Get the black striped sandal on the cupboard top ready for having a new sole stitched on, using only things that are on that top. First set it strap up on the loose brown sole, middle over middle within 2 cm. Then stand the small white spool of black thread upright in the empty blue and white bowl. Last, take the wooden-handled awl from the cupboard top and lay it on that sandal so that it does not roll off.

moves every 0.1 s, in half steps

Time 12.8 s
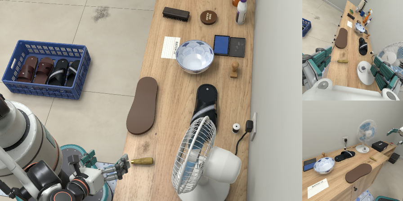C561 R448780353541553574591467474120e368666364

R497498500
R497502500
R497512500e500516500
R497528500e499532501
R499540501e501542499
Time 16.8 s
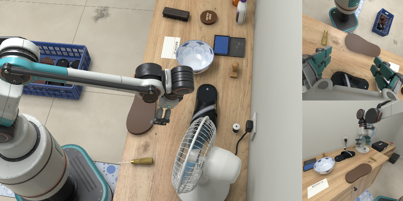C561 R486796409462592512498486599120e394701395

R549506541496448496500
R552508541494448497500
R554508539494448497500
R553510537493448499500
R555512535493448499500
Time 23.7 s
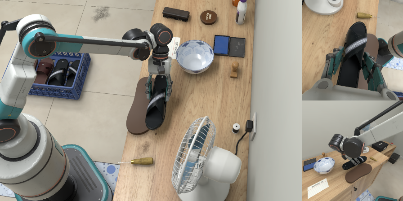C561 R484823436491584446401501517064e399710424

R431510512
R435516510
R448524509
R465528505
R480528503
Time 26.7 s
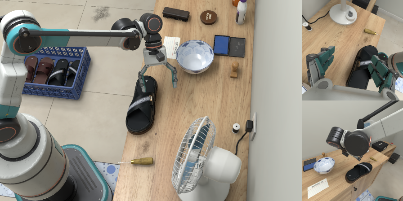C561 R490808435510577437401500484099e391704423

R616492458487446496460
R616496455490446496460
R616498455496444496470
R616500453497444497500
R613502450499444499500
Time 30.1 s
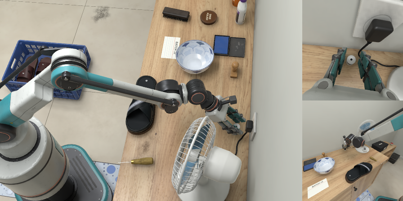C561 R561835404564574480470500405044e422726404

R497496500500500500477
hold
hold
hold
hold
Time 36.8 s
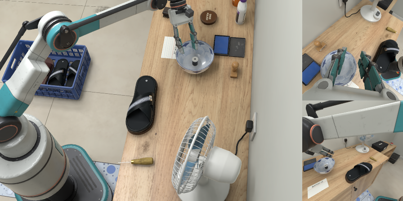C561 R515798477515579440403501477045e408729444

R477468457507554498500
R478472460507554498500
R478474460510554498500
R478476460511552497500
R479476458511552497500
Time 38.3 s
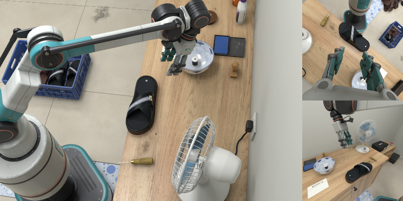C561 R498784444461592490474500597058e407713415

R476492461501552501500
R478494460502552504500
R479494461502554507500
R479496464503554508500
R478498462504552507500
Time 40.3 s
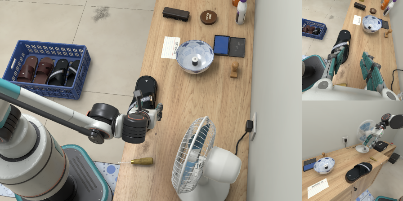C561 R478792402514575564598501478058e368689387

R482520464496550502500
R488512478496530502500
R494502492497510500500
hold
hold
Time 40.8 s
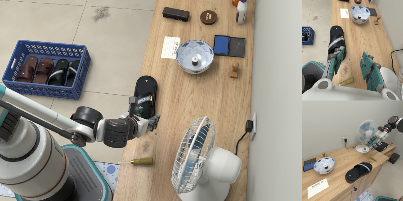C561 R476796396528577558589501455058e361688388

hold
hold
R496496502
hold
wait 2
R491510483500522500500
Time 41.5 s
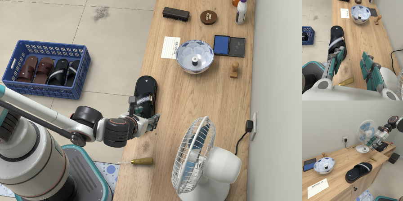C561 R475796396529577557589501453058e360688388

R482522467499546501500
R476526458496554502500
R476528458496554502500
R479532458497556503500
R480534457496556504500
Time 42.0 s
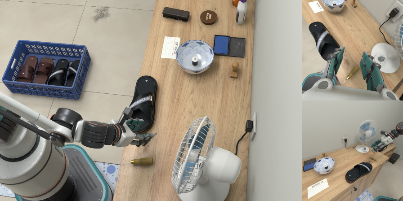C561 R470805385551579534554501416058e350686391

R480534457496554504500
R479534458497552503500
R480542460497550503500
R483550465497546506500
R492560473499534504500
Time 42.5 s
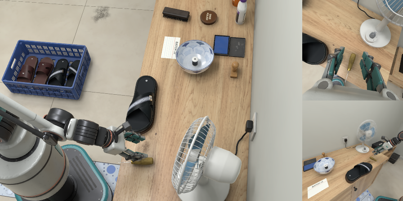C561 R466817374558581507511501401058e352686391

R499566483497522503500
R503556491499512501500
R503534497
R499514499
R497502500499500501500
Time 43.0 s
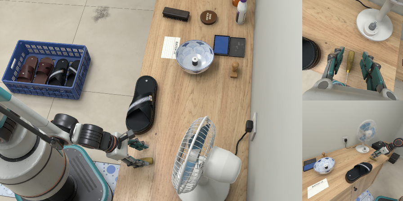C561 R467828372558581502503500400058e367689387

hold
hold
R501510499
R506526500
R511536500
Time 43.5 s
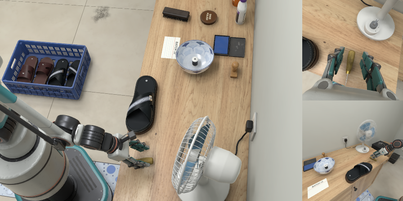C561 R468832373558582502503500400058e372691386

R511540500500498500500
R508534500
R506522500
R500510500
hold
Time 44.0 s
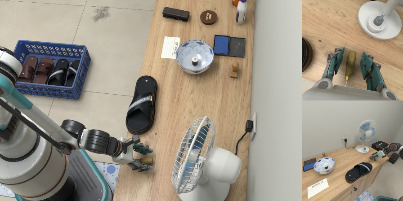C561 R470840372558581502504500400058e384696383

R497496500
R499496499501500501462
hold
hold
hold
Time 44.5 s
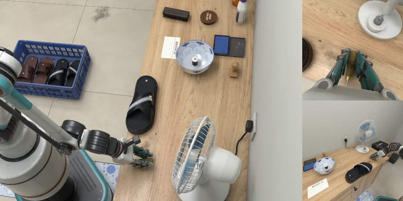C561 R470840372557582503504501400026e383696383

hold
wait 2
R499496501499500499490
hold
R497498500500500500500
R497498500
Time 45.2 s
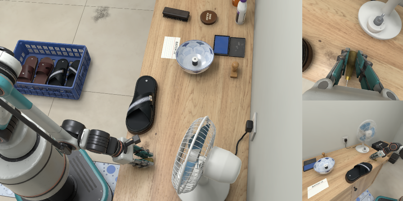C561 R470840372558582502504500400026e383696383

hold
hold
R499478501
R497454503
R496430516500494500500
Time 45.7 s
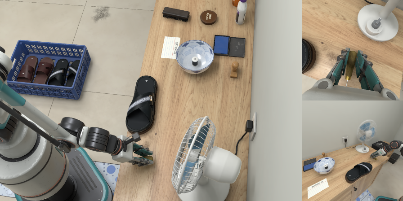C561 R470835372557582502504500400026e377693385

R498418531500488497500
R500424558500478497500
R503438585500468497500
R505450606501462499500
R504456619503456497500
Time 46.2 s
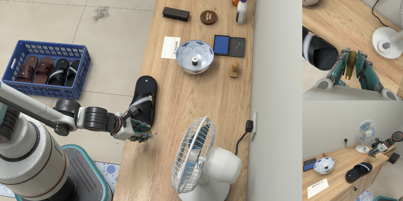C561 R471817391555582515527500404026e356687392

R504462624503452497500
R504470624501452499500
R504476627503452500500
R505482629504450498500
R504490630504450498500
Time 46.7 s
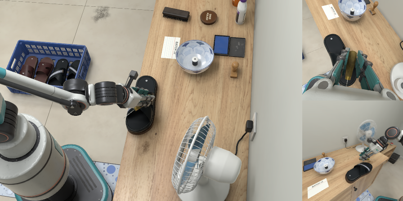C561 R472810425544582538566500425026e356686395

R502498629503450500500
R502506629503450500500
R502512626503452500500
R502518620503454500500
R502522609503458500500
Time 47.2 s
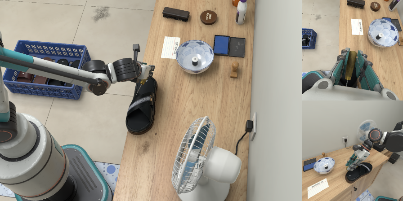C561 R474813463520581555594500465026e371691402

R500526588503464500500
R498528564503472500500
R497528530501482499500
R496526504501492499500
R496514496
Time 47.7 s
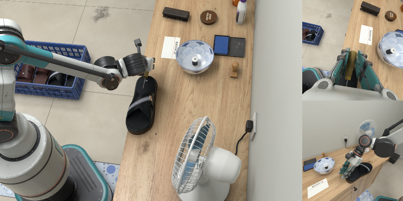C561 R473821474511580559598500482026e383696409

R499502499500498500500
R500498500
hold
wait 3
R500498497
hold
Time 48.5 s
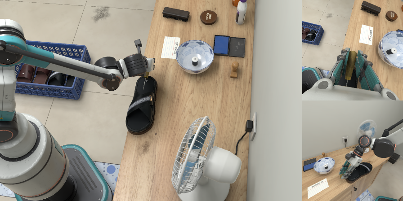C561 R473821474510580559599500483026e384696409

R500496497
hold
hold
R495502487
R493508472
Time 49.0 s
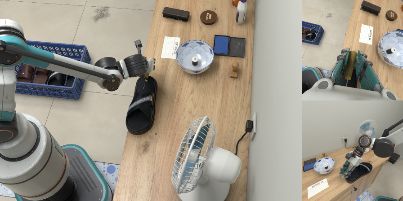C561 R473821473510580559599500483026e384696409

R490512458
R489514451
R490516452499502501500
R490516464
R494512475
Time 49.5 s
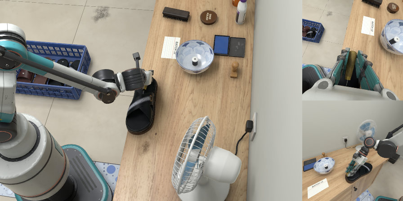C561 R471826461510580559598501482026e386697405

R495508485500500500514
R497504492
hold
hold
hold
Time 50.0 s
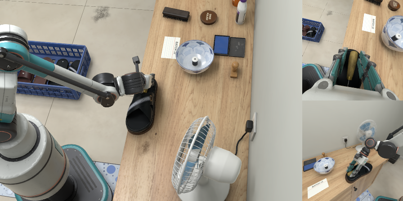C561 R471828459510580559598501482040e387697404

hold
hold
hold
R499478499500500500503
R499456499500500500503
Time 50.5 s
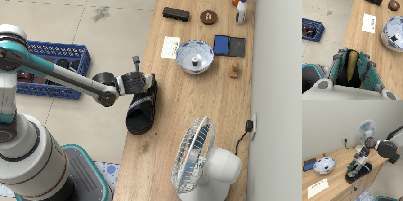C561 R471826459510580559598501482041e385696404

R497432500
R496418499499500499537
R486420495
R477426489501500499500
R468430484
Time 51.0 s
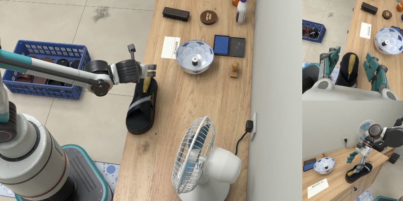C561 R468806458510581558598500482080e368689400

R464436483
R468450487
R478466491
R490484496
R496494499
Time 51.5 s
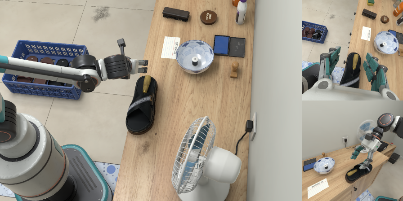C561 R462795454511581558598500482080e355686397

hold
hold
hold
hold
hold
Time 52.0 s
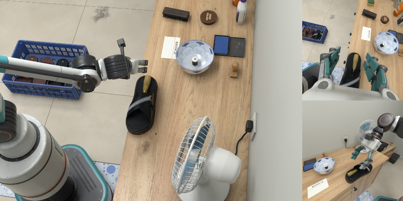C561 R462795455510581558598500482080e355686397

hold
hold
hold
hold
hold
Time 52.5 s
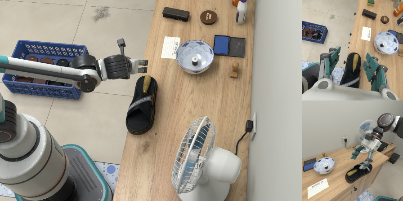C561 R462795455510581558598500482080e355686397

done
